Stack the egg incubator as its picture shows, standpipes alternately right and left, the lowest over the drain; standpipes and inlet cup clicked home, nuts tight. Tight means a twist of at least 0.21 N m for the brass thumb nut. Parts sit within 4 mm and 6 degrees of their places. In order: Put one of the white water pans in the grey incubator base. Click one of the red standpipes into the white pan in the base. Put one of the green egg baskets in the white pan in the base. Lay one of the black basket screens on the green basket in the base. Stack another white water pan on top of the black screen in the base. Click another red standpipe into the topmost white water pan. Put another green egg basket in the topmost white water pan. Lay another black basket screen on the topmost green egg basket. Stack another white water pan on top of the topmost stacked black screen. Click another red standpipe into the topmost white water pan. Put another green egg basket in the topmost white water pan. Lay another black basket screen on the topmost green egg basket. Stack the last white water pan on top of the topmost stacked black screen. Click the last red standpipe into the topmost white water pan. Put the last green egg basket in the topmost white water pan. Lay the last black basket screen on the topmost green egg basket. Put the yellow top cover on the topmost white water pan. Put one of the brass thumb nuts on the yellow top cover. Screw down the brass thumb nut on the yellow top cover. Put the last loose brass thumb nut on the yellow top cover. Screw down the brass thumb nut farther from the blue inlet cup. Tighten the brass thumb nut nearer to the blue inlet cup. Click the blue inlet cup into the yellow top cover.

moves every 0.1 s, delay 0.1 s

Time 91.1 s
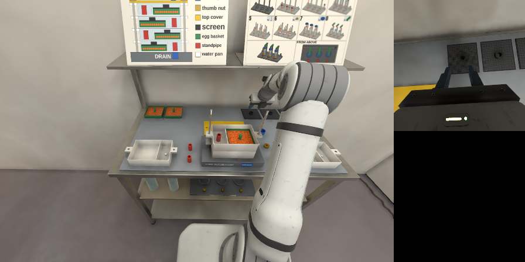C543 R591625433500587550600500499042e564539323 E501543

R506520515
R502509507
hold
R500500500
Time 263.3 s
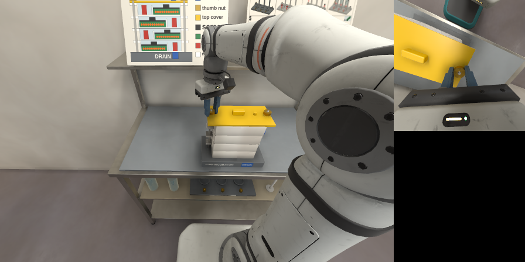C543 R519582361501600501411501455025e542518271 E501543

R500499500500476500500
R500500500500455500500
R500500500500443500500
R500500500500441500500
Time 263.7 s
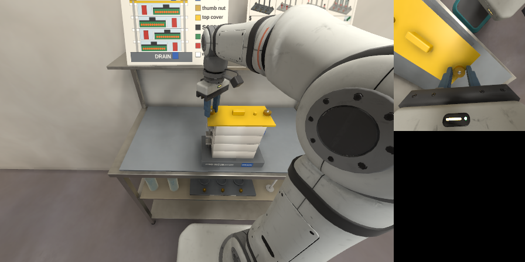C543 R519582361501600501445501417033e542518271 E501543

R500500500500441500500
R500500500500441500500
R500500500500441500500
R500500500500441500500
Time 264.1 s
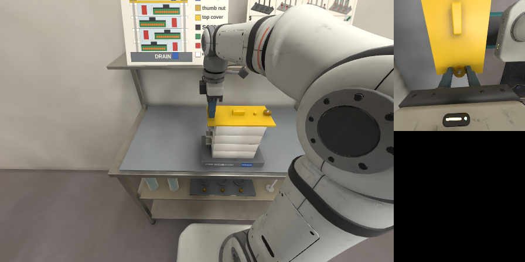C543 R519582361501600501524501403033e542518271 E501543

R500500500500440500500
R500500500500440500500
R500500500500441500500
R500500500500441500500
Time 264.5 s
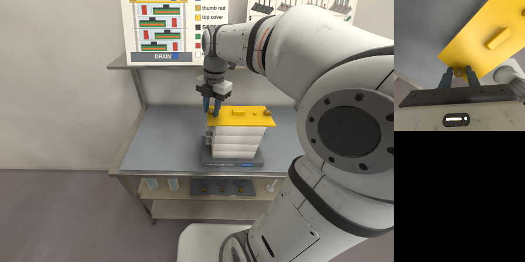C543 R519582361500600501588500453033e542518271 E501543

R500500500500441500500
R500499500500441500500
R500499500500441500500
R500500500500440500500
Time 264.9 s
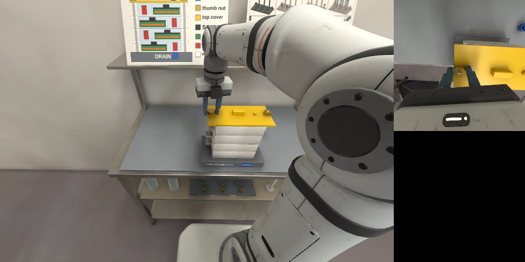C543 R519581361500600501594500533033e542518272 E501543

R500500500500440500500
R500500500500441500500
R501500500501441500500
R501500499501441500500
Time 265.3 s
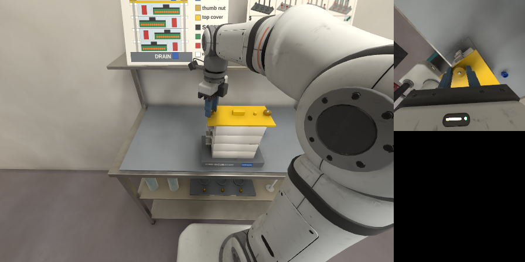C543 R519582361500600501538500592033e542518272 E501543

R500499499501441500500
R500499500500441499500
R500500501500440499500
R500500500500440500500
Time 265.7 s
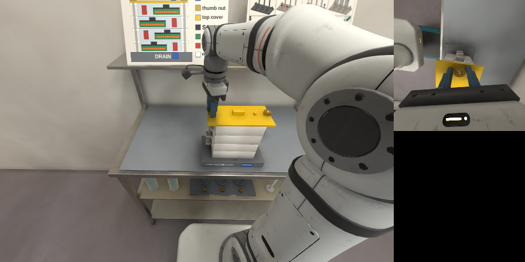C543 R519581361501600501457500590033e542518272 E501543

R500500500500441501500
R500500499500441500500
R500500500500441500500
R500500500500444500467
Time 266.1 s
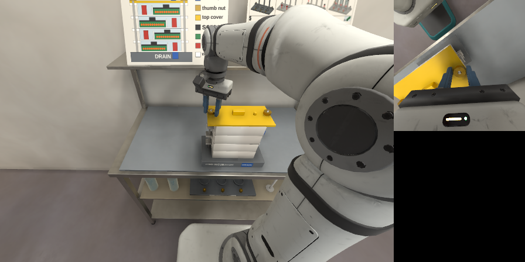C543 R519582361501600500404501529033e542518272 E501543

R500500500500463500500
R500500500501488500500
R500499500500520500500
R500499500500545500500
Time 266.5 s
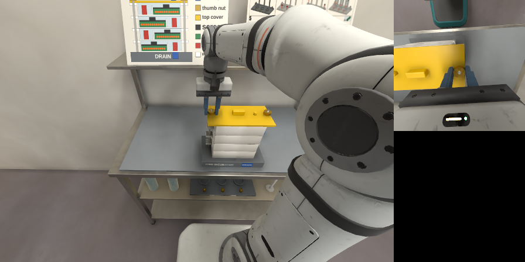C543 R519582361501600501400501508027e542518272 E501543

R500499500500558500500
R500499500500560500500
R500499500500559500500
R500499500500559500500
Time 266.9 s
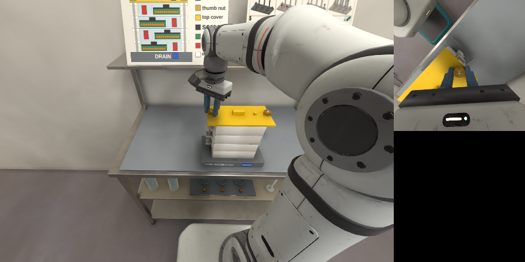C543 R519582361500600501438500578027e542518272 E501543

R500499500500560500500
R500499500500560500500
R500499500500559500500
R500499500500559500500
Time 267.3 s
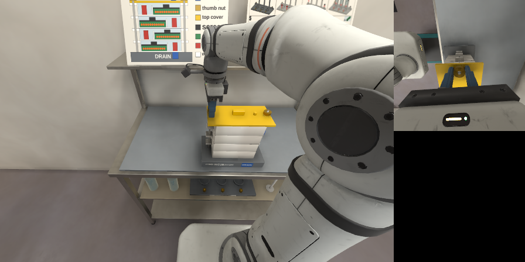C543 R519582361500600501516499599027e542518271 E501543

R500499500500560500500
R500499500500560500500
R500499500500559500500
R500499500500559500500
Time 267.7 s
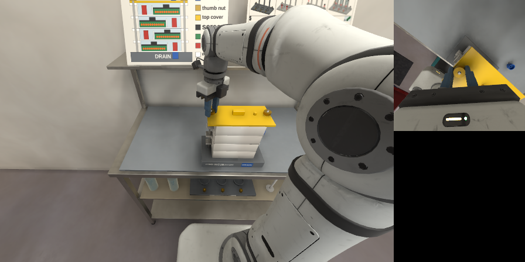C543 R519582361501600501584499554027e542518271 E501543

R500499500500560500500
R500499500500560500500
R500499500500559500500
R500499500500559500500
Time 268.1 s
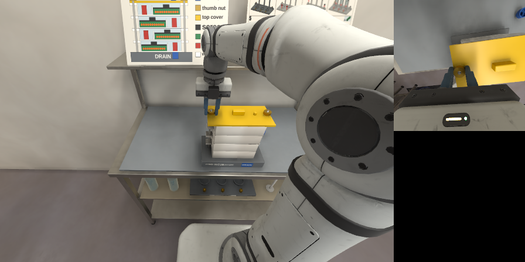C543 R519582361501600501599499484027e542518271 E501543

R500499500500560500500
R500499500500560501500
R500498500500559501500
R500498500500559500500
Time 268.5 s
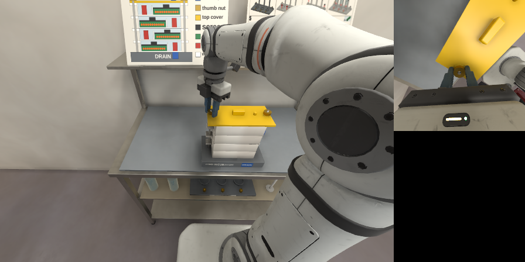C543 R519582361501600501555500416027e542518272 E501543

R500498500500560500500
R500498500500560500500
R500498500500560500500
R500498500500559500500
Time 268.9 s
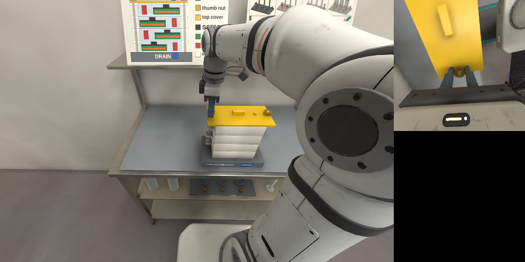C543 R519582361501600501464501407027e542518272 E501543

R500498500500559500500
R500498500500556500500
R500498500500537500500
hold
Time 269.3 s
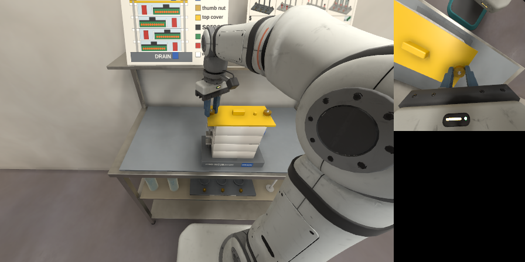C543 R519582361501600501412501453027e542518272 E501543

hold
hold
R500499500500500500515
R500499500500496500506
R500500499500476500500
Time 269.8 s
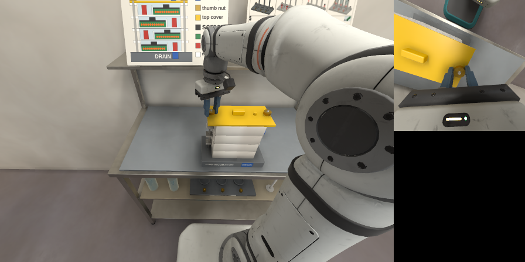C543 R519582361501600501411501455030e542518272 E501543

R500501500500455500500
R500500500500443500500
R500500500500441500500
R500500500500441500500
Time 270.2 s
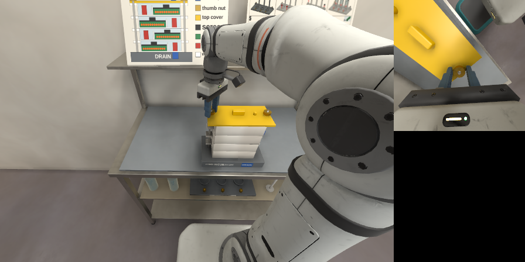C543 R519582361501600501454501411033e542518271 E501543

R500500499500441500500
R500500500500441500500
R500500500500440500500
R500500500500440500500
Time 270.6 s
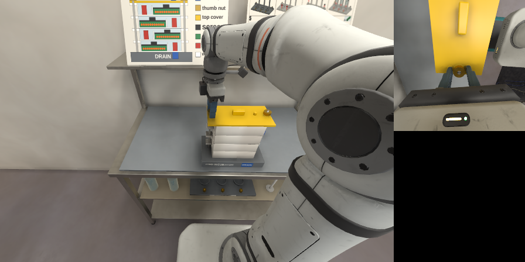C543 R519582361500600501534501406033e542518271 E501543

R500500500500441500500
R500499500500441500500
R501499500500441500500
R501500500500441500500
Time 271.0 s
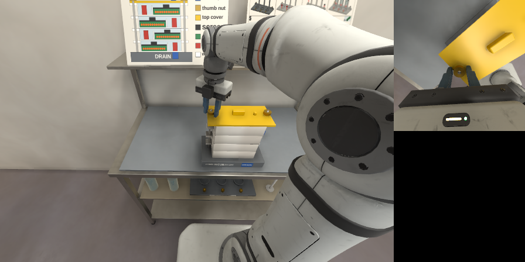C543 R519582361500600501593500462033e542518271 E501543

R500500500500441500500
R500500500500440500500
R500500500500440500500
R500500500500441500500
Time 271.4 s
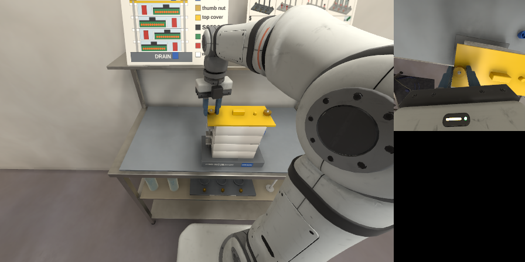C543 R519582361500600501594500534033e542518272 E501543

R500500500501441500500
R500500500501441500500
R500499499501441500500
R500499500500441500500
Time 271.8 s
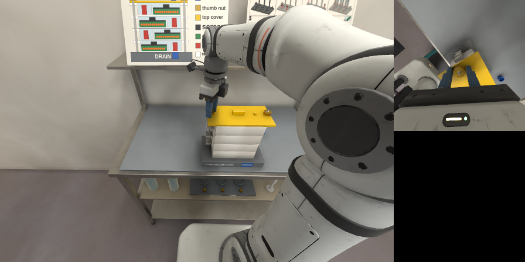C543 R519582361500600501529499596033e542518271 E501543

R500500500500440500500
R500500500500440500500
R500500500501441500500
R500500500501441500500
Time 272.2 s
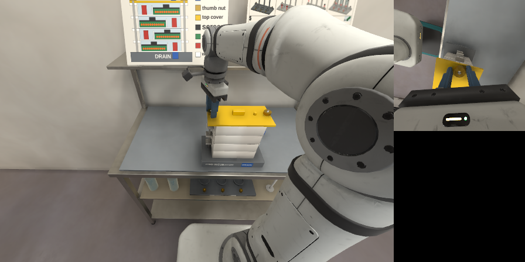C543 R519582361500600500448500585033e542518272 E501543

R500500500500441500500
R500500500500441500500
R500500500500444500467
R500499499501463500500
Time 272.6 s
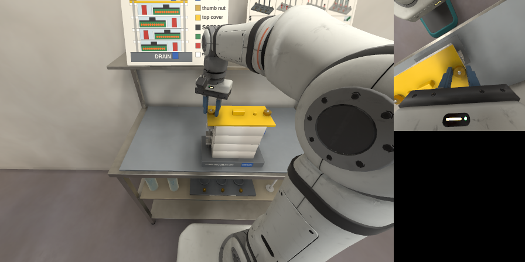C543 R519582361500600500402500520033e542518272 E501543

R500499500500488500500
R500500500500520500500
R500500500500545500500
R500500500500558500500
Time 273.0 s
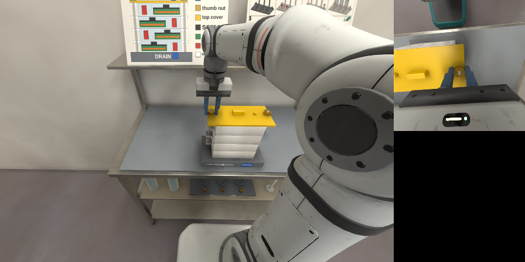C543 R519582361500600501401500517026e542518272 E501543

R500500500500560500500
R500500500500559500500
R501500500500559500500
R501500500500559500500
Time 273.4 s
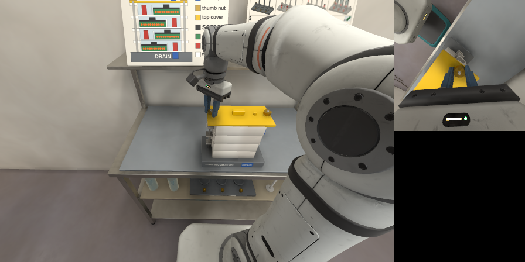C543 R519582361500600501446499584026e542518271 E501543

R501500500500560500500
R500500500499560500500
R500500500499560500500
R500500500499559500500
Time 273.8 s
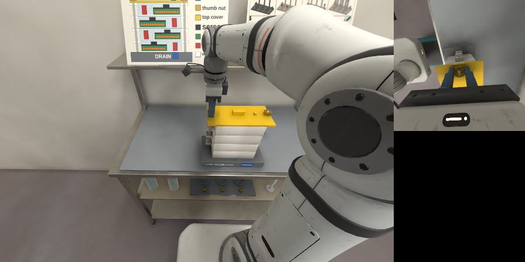C543 R519582361500600501516499599025e542518271 E501543

R500500500499559500500
R500500500500559500500
R500500500500560501500
R500500500500560501500
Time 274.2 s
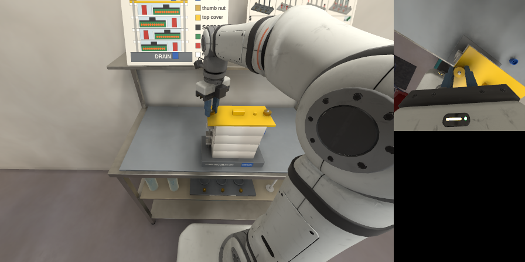C543 R519582361501600501589499546025e542518272 E501543

R500500500500560500500
R500499500500559500500
R500499500500559501500
R500499500500559501500
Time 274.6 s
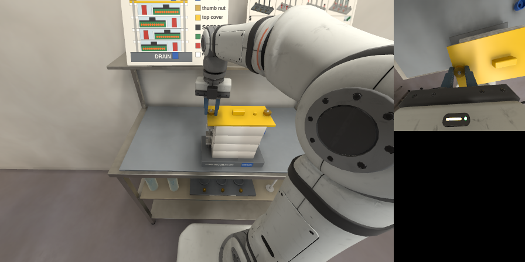C543 R519582361501600501593499464025e542518272 E501543

R500499500500560500500
R500499500500560500500
R500499500500560500500
R500499500500559500500
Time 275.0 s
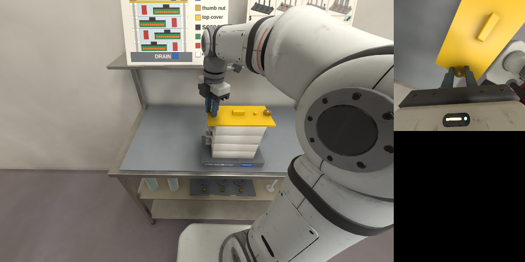C543 R519582361501600501546500411025e542518272 E501543

R500499500500559500500
R500499500500560500500
R500499500500560500500
R500499500500559500500
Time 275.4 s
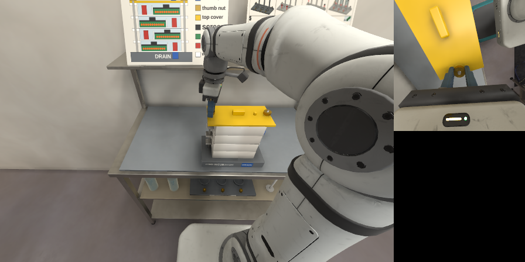C543 R519582361501600501455501411025e542518272 E501543

R500499500500555500500
R500499500500536500500
R500499500500515500500
R500499500500503500500
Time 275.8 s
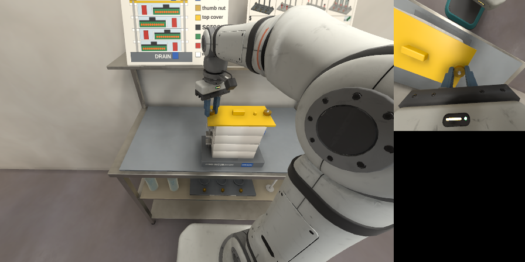C543 R519582361501600501411501454025e542518272 E501543

hold
R500499500500500500514
R500499500500500500508
R500499500500496500500
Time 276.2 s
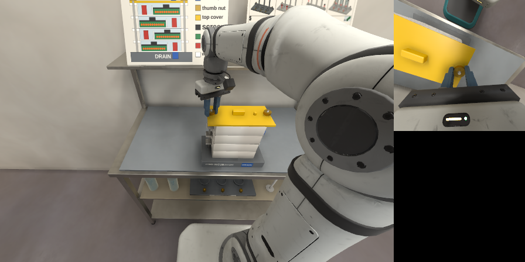C543 R519582361501600501411501455025e542518272 E501543

R500499500500476500500
R500500500500455500500
R500500499500443500500
R500500499500441500500
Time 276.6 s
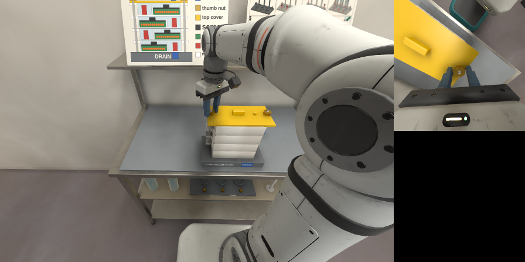C543 R519582361501600501436501423033e542518272 E501543

R500500500500441500500
R500500500500441500500
R500500500500441500500
R500500500500441500500
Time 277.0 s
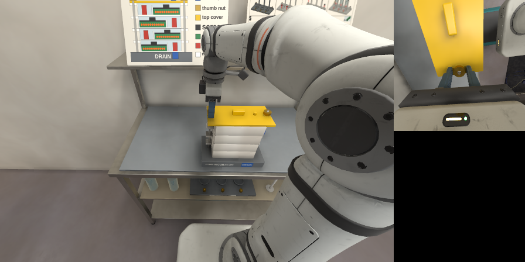C543 R519582361501600501514501401033e542518271 E501543

R500500500500441500500
R500500500500440500500
R500499500500440500500
R500500500500441500500
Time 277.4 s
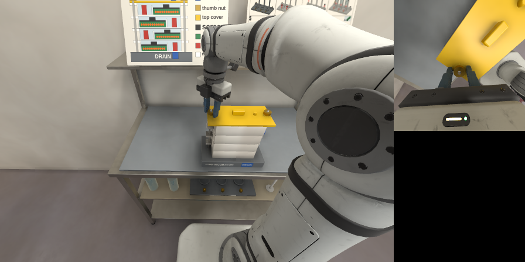C543 R519582361501600501583500444033e542518271 E501543

R500500500500441500500
R501500500500441500500
R501499500500441500500
R500500500500441500500
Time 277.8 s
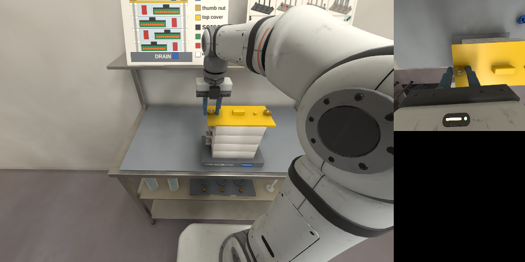C543 R519582361500600501597499523033e542518271 E501543

R500500500500441500500
R500500500500440500500
R500500500500440500500
R500500500500441500500
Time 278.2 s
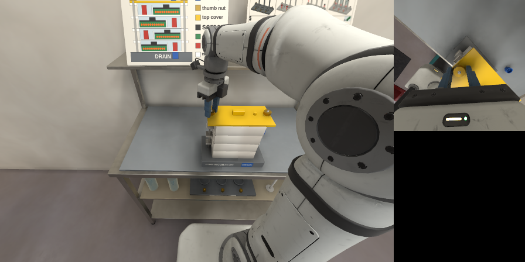C543 R519582361500600500548499588033e542518272 E501543

R500500500501441500500
R500499500501441500500
R500499499500441500500
R500500500500444500467
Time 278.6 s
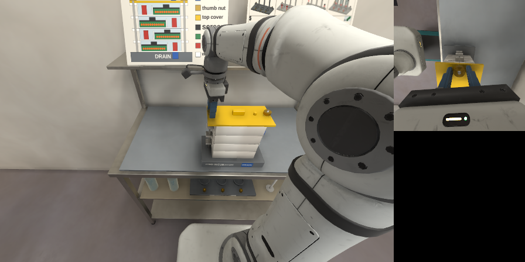C543 R519582361500600501468499595033e542518272 E501543

R500500500500463500500
R500500500500488500500
R500500500500520500500
R500500500500545500500
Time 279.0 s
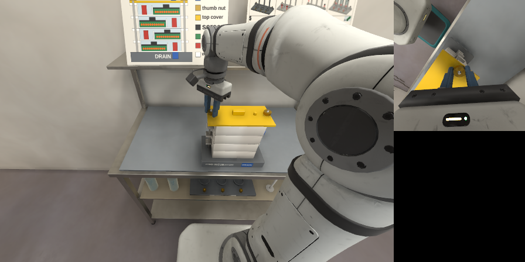C543 R519582361500600500434500575027e542518272 E501543

R500500500500557500500
R500500500500559500500
R500500500500559500500
R500500500500560500500
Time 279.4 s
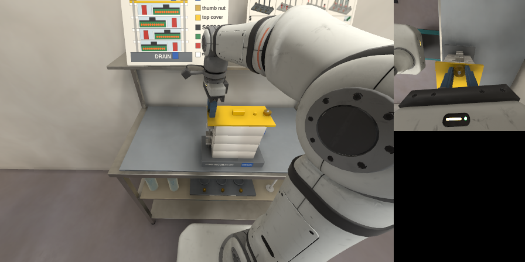C543 R519582361500600501505499600027e542518272 E501543

R500500500500560500500
R500500500500559500500
R500499500500559500500
R500499500500559500500
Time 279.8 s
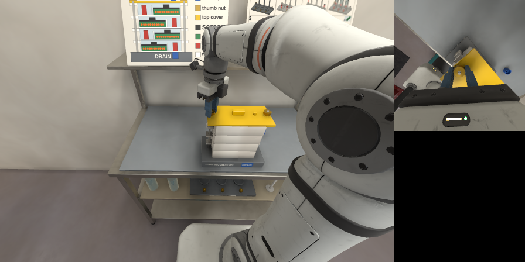C543 R519582361500600501577499563027e542518271 E501543

R500499500500560500500
R500500500500556500500
R500500500500536500500
R500500500500515501500
